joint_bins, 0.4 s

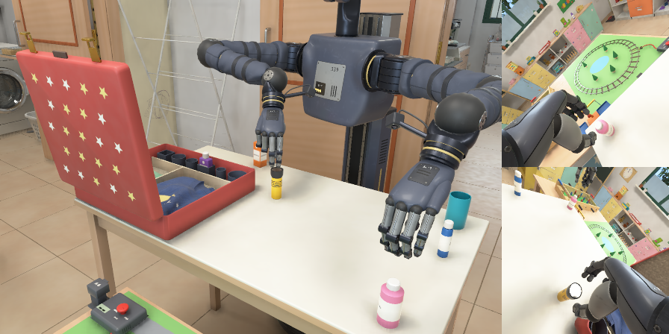R joints 97 12 -98 110 62 -60 61, 437 121 120, 0 -1 -100, 68 73 0, 52, tips 15 14 125, 23 81 125, 6 80 125, -10 40 66, -21 39 60. L joints 93 75 -88 65 92 -58 -6, 579 610 162, 0 0 -100, -100 -9 0, 35, tips 15 -22 124, 21 -72 125, 4 -72 125, -13 -72 121, -28 -74 109. Torso joints 585. Base. Camera 1120 927 533, -55 -74 -38, -80 60 0

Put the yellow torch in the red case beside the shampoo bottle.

127 126 128 126 127 128 129 137 128 128 128 128 128 128 128 128 128 128 128 128 128 128 128 128 128 128 127 129 128 127 93 128 128 128 128 128 128 128 128 128 128 128 128 128 128 128 128 128 128 128
